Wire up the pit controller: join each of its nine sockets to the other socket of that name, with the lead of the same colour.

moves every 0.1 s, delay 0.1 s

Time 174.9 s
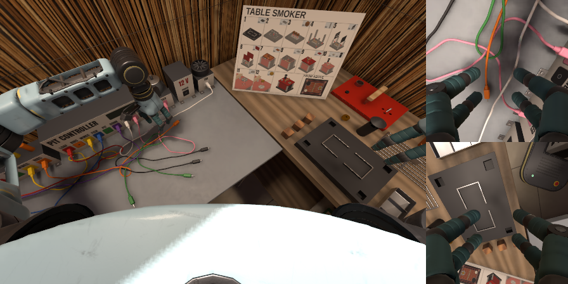C564 R607584283500600500404500471040t518472631i519528631m481528631r481471631e621534207 L454620330500600499420500560040t518528631i519472631m481472631r481529631e392563282 E500563

L516511507501504500500
L506505502
hold
hold
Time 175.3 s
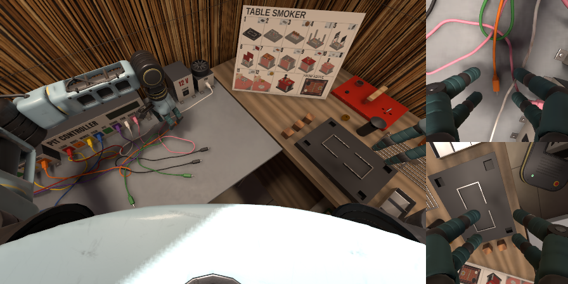C564 R607584283500600500404500471040t518472631i519528631m481528631r481471631e621534207 L461623333500600500423500564040t518528631i519472631m481472631r481529631e399566288 E500563

hold
hold
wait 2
L498500499
hold
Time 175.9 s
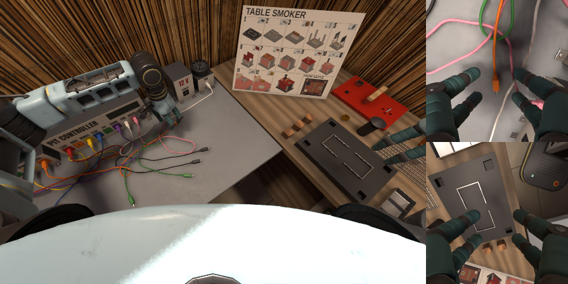C564 R607584283500600500404500471040t518472631i519528631m481528631r481471631e621534208 L461623333500600500423500564040t518528631i519472631m481472631r481529631e399566288 E500563

hold
hold
L500508497498497501500t500495500i500505500m500504500r500495500
L501517497496495503500
L502521497494494505500t500495500i500505500m500504500r500495500
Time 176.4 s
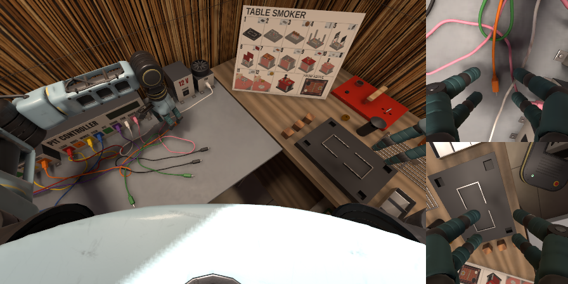C564 R607584283500600500404500471040t518472631i519528631m481528631r481471631e621534208 L460624333500600499423500563038t518527631i519472631m481473631r481528631e399566288 E500563

L501519498494496505500t500495500i500505500m500504500r500495500
L501514499494498505500t500495500i500505500m500504500r500495500
L500509499495499504500t500495500i500505500m500504500r500495500
L500504499496500503500t500495500i500505500m500504500r500496500
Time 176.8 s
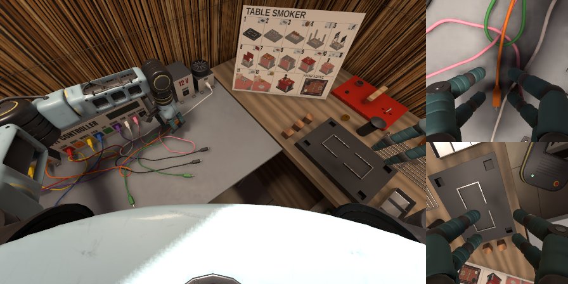C564 R607584283500600500404500471040t518472631i519528631m481528631r481471631e621534207 L461631332494599491419500559025t518520631i519479631m481478631r481521631e404569290 E500563

Lt500495500i500505500m500504500r500496500
Lt500495500i500505500m500504500r500496500
L499500499t500495500i500505500m500504500r500496500
Lt500495500i500505500m500504500r500496500
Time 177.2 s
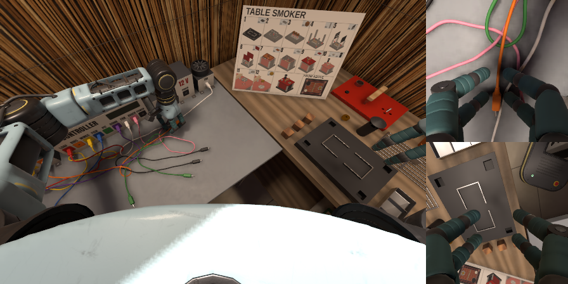C564 R607584283500600500404500471040t518472631i519528631m481528631r481471631e621534207 L461632332491599488419500559013t518514631i519484631m481482631r481517631e406570292 E500563

Lt500495500i500505500m500504500r500496500
Lt500495500i500505500m500504500r500496500
Lt500495500i500505500m500504500r500501500
Lt500495500i500505500m500499500
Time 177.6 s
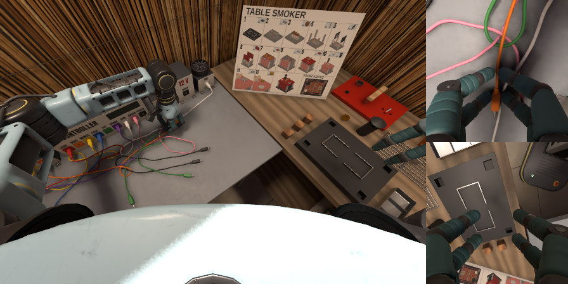C564 R607584283500600500404500471040t518472631i519528631m481528631r481471631e621534207 L461632332491599488419500559002t518508631i519490631m481486631r481513631e406570292 E500563

Lt500494500i500505500
Lt500494499i500506499
Li500508499
Lt500496498i500507498
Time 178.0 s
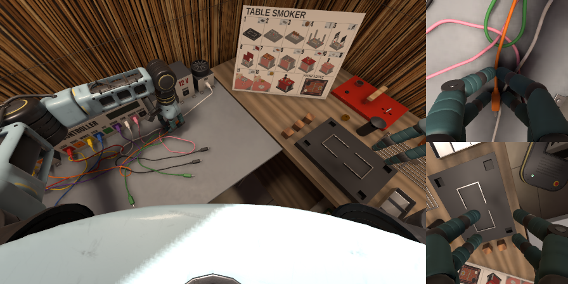C564 R607584283500600500404500471040t518472631i519528631m481528631r481471631e621534208 L461632332491599488419500559000t518505633i519491633m481485631r481514631e406570292 E500563

Lt500481489i500527484m500523489r500478489
Lt500468476i500543462m500542470r500459470
Lt500461465i500550442m500548453r500453453
Lr500454454
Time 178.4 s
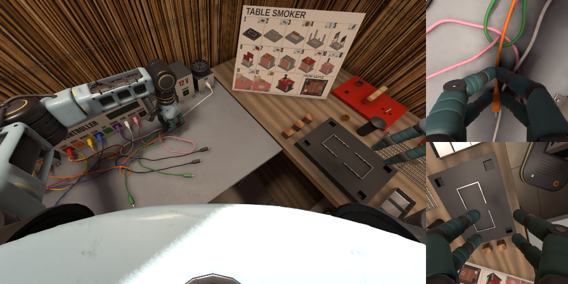C564 R607584283500600500404500471040t518472631i519528631m481528631r481471631e621534208 L461632332491599488419500559000t518504631i519493632m481488630r481510629e406570292 E500563

L499499499501500499500t500463467
L499493499503500498500i500549443
L499486499505500497500t501465469
L499478499506500496500
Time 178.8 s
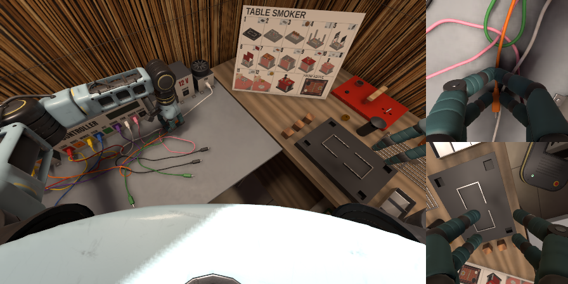C564 R607584283500600500404500471040t518472631i519528631m481528631r481471631e621534207 L461632332492599489419500559000t518501630i519493632m481489630r481509629e405569291 E500563

L499475499506500495500
L498476498506500495500t500465469
L499479498506500496500e489490494
L499487499504500497500
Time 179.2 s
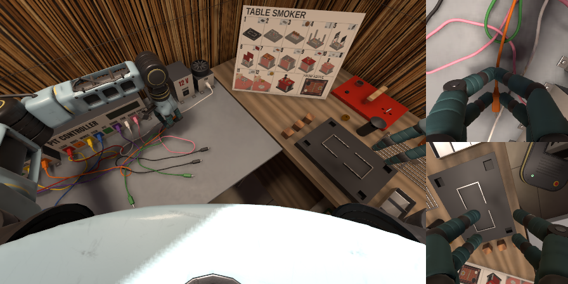C564 R607584283500600500404500471040t518472631i519528631m481528631r481471631e621534207 L461624332497600497419500559000t519501630i519493632m481489630r481509629e400567289 E500563

hold
hold
hold
L493492495
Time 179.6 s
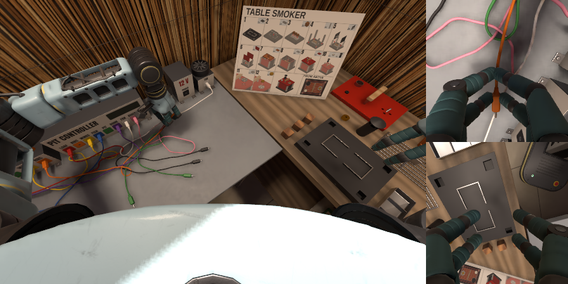C564 R607584283500600500404500471040t518472631i519528631m481528631r481471631e621534208 L461621332500600500419500559000t519501630i519493632m481489630r481509629e398565288 E500563

L485486489500499500500
L470486480500494500500
L458491473500487500500
L450496468499480500500
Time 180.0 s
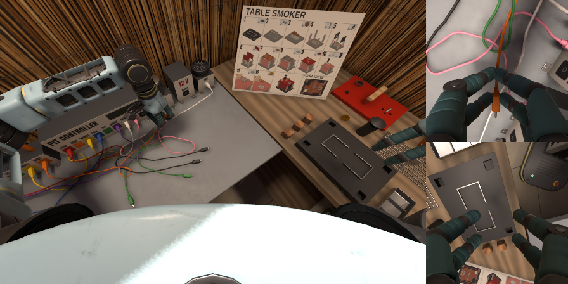C564 R607584283500600500404500471040t518472631i519528631m481528631r481471631e621534207 L454617328500600501417500555000t519501630i519493632m481489630r481509629e394563284 E500563

L447499466499475500500
L447500466499471500500
L447500465499468500500
L447500465499466500500
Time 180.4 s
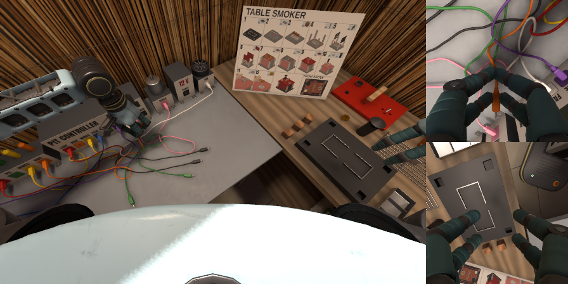C564 R607584283500600500404500471040t518472631i519528631m481528631r481471631e621534208 L435616317500600501404500526000t519501630i519493632m481489630r481509629e381559266 E500563

L446500465499466500500
L446500466499466501500
L447499466500467501500
L447500466500469501500e502476445
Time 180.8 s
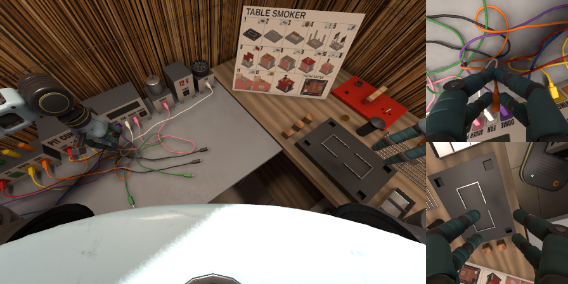C564 R607584283500600500404500471040t518472631i519528631m481528631r481471631e621534208 L415616304500600500401500483000t519501630i519493632m481489630r481509629e374550244 E500563

L448503468500472500500
L450513478499476500500i500548443
L455523488499481500500t500469474i500545452m500544462r500458463
L467527500499489501500t500474479i500541462m500539470r500463471
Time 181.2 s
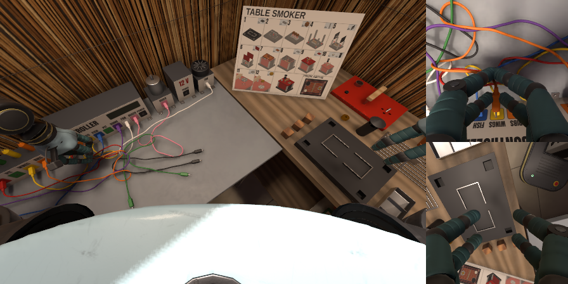C564 R607584283500600500404500471040t518472631i519528631m481528631r481471631e621534208 L396619295501600501413501451000t519501630i519493632m481489630r481509629e375542226 E500563

L480525506500495501500t500479484i500535471m500533478r500469479
L491516507t500470473i500545451m500544460r500457461
Lt500466469i500548444m500547453r500455454
Lt500466470
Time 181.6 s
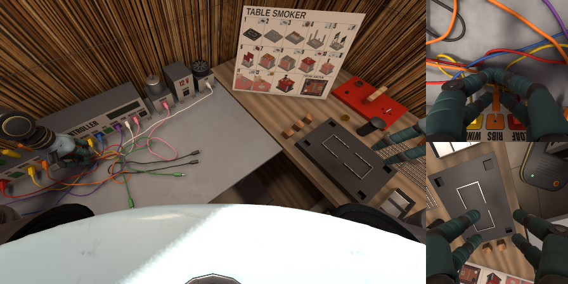C564 R607584283500600500404500471040t518472631i519528631m481528631r481471631e621534208 L390627296500600500417500445000t519501628i519493631m481489630r481509629e375542227 E500563

L500500499t500467471
hold
L500500500i500549445
L498500503499500499500t500466472
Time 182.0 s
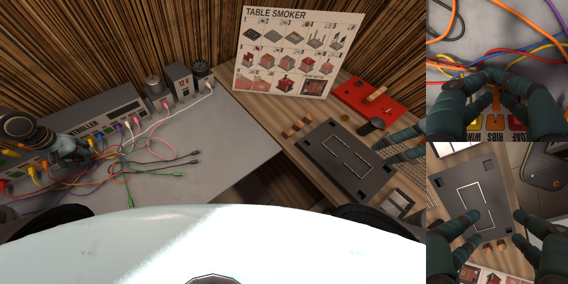C564 R607584283500600500404500471040t518472631i519528631m481528631r481471631e621534208 L389627297500600500417500445000t518501628i519493631m481489630r481509629e374543228 E500563

L496500506497500498500
L495499507i500549444
L496499507t500466471
L496500505
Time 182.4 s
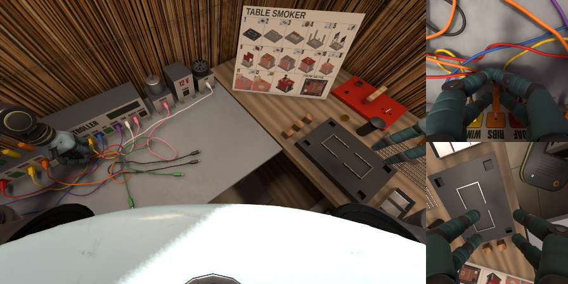C564 R607584283500600500404500471040t518472631i519528631m481528631r481471631e621534208 L388627299502600497417500445000t518501629i519493632m481489630r481509629e374544230 E500563

L496500505
hold
hold
hold
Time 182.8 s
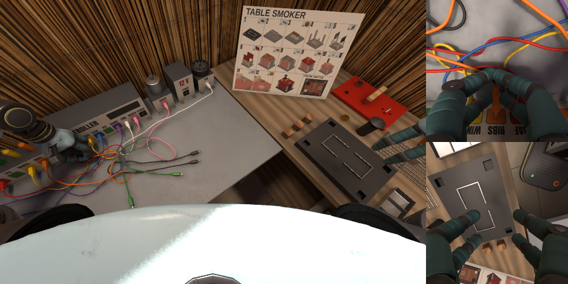C564 R607584283500600500404500471040t518472631i519528631m481528631r481471631e621534208 L387627300502600497417500445000t518501629i519493632m481489630r481509629e374545232 E500563

hold
L498500502
L497500504
L495500506
L494500508
L493500510
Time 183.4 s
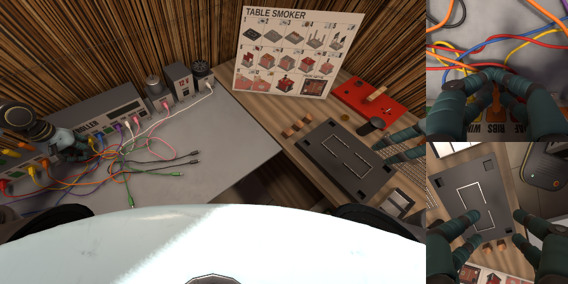C564 R607584283500600500404500471040t518472631i519528631m481528631r481471631e621534208 L387627301502600497417500445000t518501629i519493632m481489630r481509629e373545233 E500563

L492500511
L493501510
hold
L496501504
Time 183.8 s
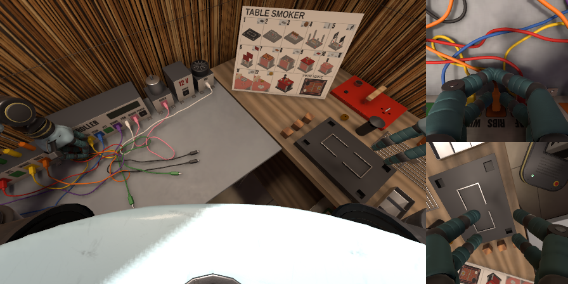C563 R607584283500600501404500471040t518472631i519528631m481528631r481471631e620534209 L385627304502600497417500445000t518501629i519493632m481489630r481509629e373546235 E500563

L499501501
L500501499
L501501497
hold
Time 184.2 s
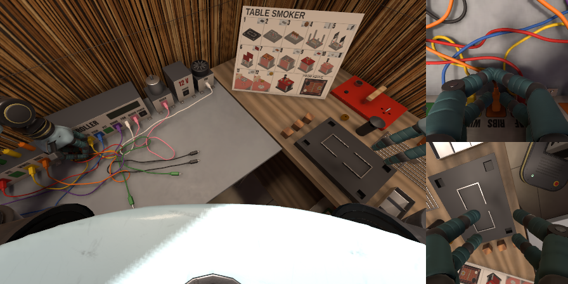C564 R607584283500600500404500471040t518472631i519528631m481528631r481471631e621534208 L386627303502600497417500445000t518501629i519493632m481489630r481509629e373545234 E500563

L501501498
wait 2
Lt501470476i500547452m500544460r500458461
L501500498t500490492i500527479m500526483r500476484
L501499498t500517501i500493497m500496499r500506500
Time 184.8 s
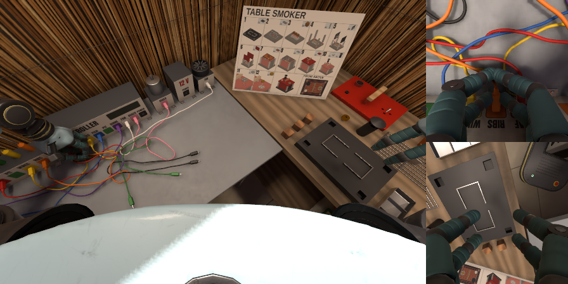C564 R607584283500600500404500471040t518472631i519528631m481528631r481471631e621534208 L386627302502600498417500445000t519501629i519493632m481489630r481510629e374545233 E500563

L501497498t500526502i500479500m500484501r500518502
L502488497t500523503i500475501m500481502r500521502
L505477497501501500500i500475501r500516501
L518472497501507500500t500506501i500482500m500490501r500512501
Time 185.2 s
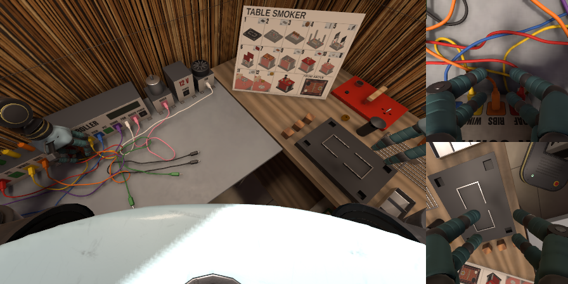C564 R607584283500600500404500471040t518472631i519528631m481528631r481471631e621534208 L387624302501600498417500445033t518525631i519476631m481476631r481523630e374545232 E500563

L533473497500515500500t500502500i500497500m500496500r500505500
L548481499500523500500i500504501m500501500r500500501
L557491500500529500500i500506501r500498501
L561497501500533500500r500498500
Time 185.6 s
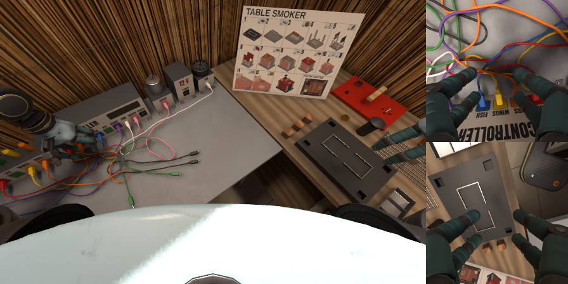C564 R607584283500600500404500471040t518472631i519528631m481528631r481471631e621534208 L399616301501600498407500463043t518528631i519469631m481470631r481530631e374544231 E500563

L562500501500537500500i500502500
L562500501500540499500
L562500501500542499500
L562500500501542499500
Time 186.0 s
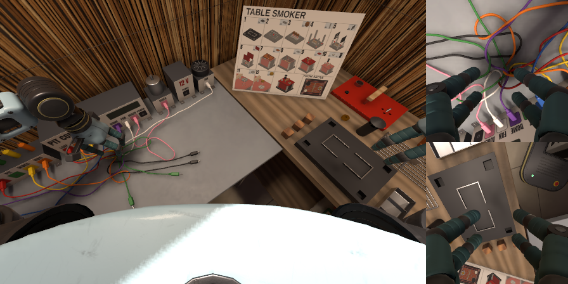C564 R607584283500600500404500471040t518472631i519528631m481528631r481471631e621534208 L422616301499600498400499510041t518528631i519471631m481472631r481528631e374549242 E500563

L562500500501543499500e513521551
L562500500501542499500e520521555
L561500501500541499500e526520557
L561502500500539499500e532520556
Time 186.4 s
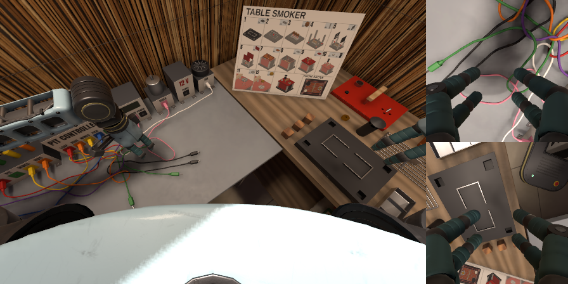C564 R607584283500600500404500471040t518472631i519528631m481528631r481471631e621534208 L445616301499600499420499560041t518528631i519471631m481472631r481528631e378558261 E500563

L560506500500537499500
L558511500501533499500
L554516500501528499500
L544517499500520498500
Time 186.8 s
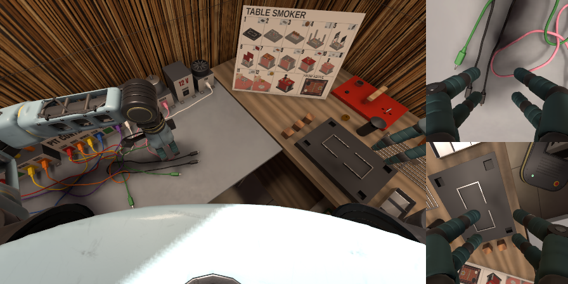C564 R607584283500600500404500471040t518472631i519528631m481528631r481471631e621534208 L467618302499600500455500589041t518528631i519471631m481472631r481528631e391565281 E500563

L532515499500514498500
L517510499
hold
hold
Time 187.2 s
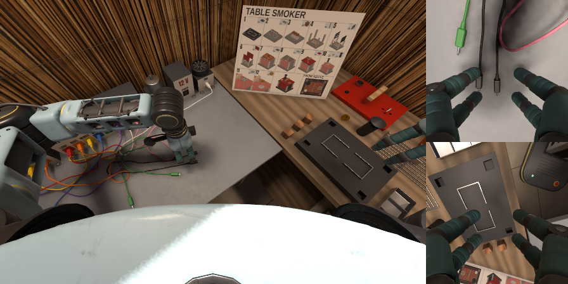C564 R607584283500600500404500471040t518472631i519528631m481528631r481471631e621534208 L478623301500600500470500595041t518528631i519471631m481472631r481528631e402570289 E500563

hold
hold
L500509500t500495500i500505500m500505500r500495500
L500518500
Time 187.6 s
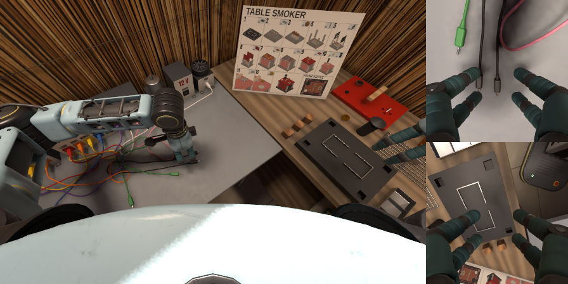C564 R607584283500600500404500471040t518472631i519528631m481528631r481471631e621534208 L478624302500600500470500595041t518528631i519472631m481472631r481528631e402570289 E500563

L499523499t500495500i500505500m500505500r500495500
L499520499t500495500i500505500m500505500r500495500
L499515499t500495500i500505500m500505500r500495500
L499510499t500495500i500505500m500505500r500495500
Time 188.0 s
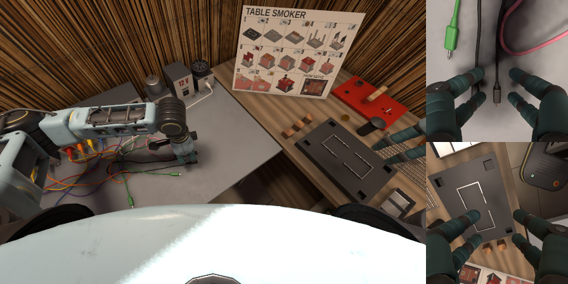C564 R607584283500600500404500471040t518472631i519528631m481528631r481471631e621534208 L478631302500600500470500595027t518521631i519478631m481478631r481522631e403573288 E500563

L499505499t500495500i500505500m500505500r500495500
L499502499500499500500t500495500i500505500m500505500r500495500
Lt500495500i500505500m500505500r500495500
Lt500495500i500505500m500505500r500495500
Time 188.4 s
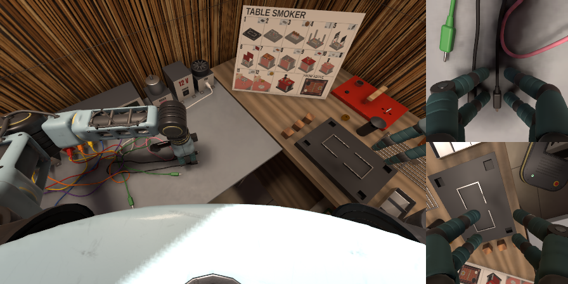C564 R607584283500600500404500471040t518472631i519528631m481528631r481471631e621534208 L478633302500600500469500595016t518515631i519484631m481484631r481516631e403574288 E500563

Lt500495500i500505500m500505500r500495500
Lt500495500i500505500m500505500r500495500
Lt500495500i500505500m500501500r500501500
Lt500495500i500505500r500501500
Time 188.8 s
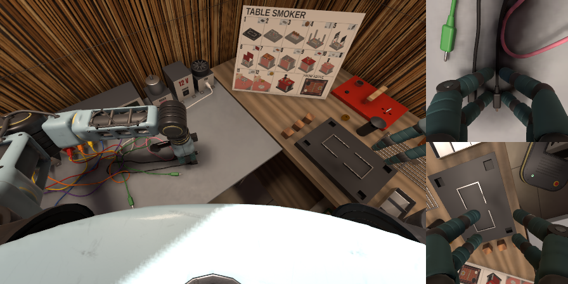C564 R607584283500600500404500471040t518472631i519528631m481528631r481471631e621534208 L478633302500600500469500595004t518509631i519489631m481487632r481513632e403574288 E500563

Lt500495500i500505500m500500499
Lt500494500i500506500
Lt500494499i500507499
Lt500494499i500508499
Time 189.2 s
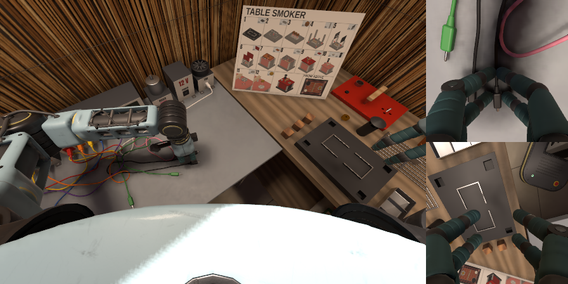C564 R607584283500600500404500471040t518472631i519528631m481528631r481471631e621534208 L478633302500600500469500595000t518506632i519491633m481487631r481514632e403574288 E500563

Lt500489495i500515493m500511496r500488495
Lt500474483i500536474m500534479r500465479
Lt500463469i500549450m500547458r500453458
Lt500461465i500550442m500548450r500451450
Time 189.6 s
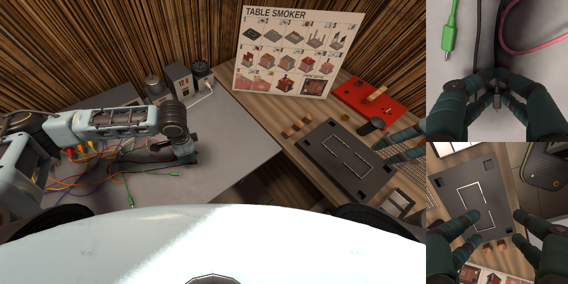C564 R607584283500600500404500471040t518472631i519528631m481528631r481471631e621534208 L478633302500600499469501595000t518503632i519493633m481489630r481511631e403574288 E500563

Lt500463466
hold
Lt500464468
L499494499
L499483499
L500469502501494500500
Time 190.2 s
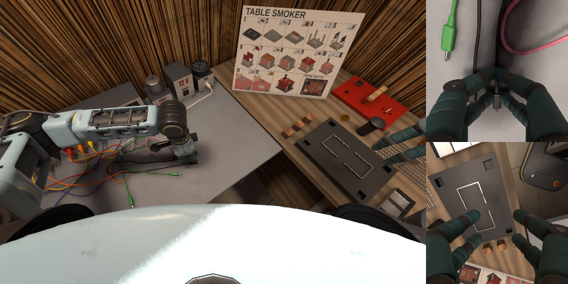C564 R607584283500600500404500471040t518472631i519528631m481528631r481471631e621534208 L478633302500600499469501595000t518502630i519494632m481490630r481510630e403574288 E500563

L501457507501482500500
L502458518500470500500
L504471532500461500500e511489512
L505486542500457500500
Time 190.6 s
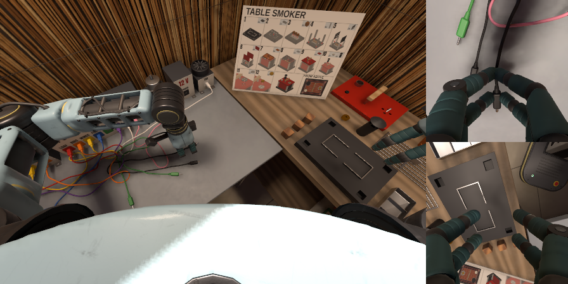C564 R607584283500600500404500471040t518472631i519528631m481528631r481471631e621534208 L478619305500600500452500587000t518502630i519494632m481490630r481510630e403570290 E500563

L506495546500456500500
L506498545500456500500
L505499543501456500500
L505499542501455500500
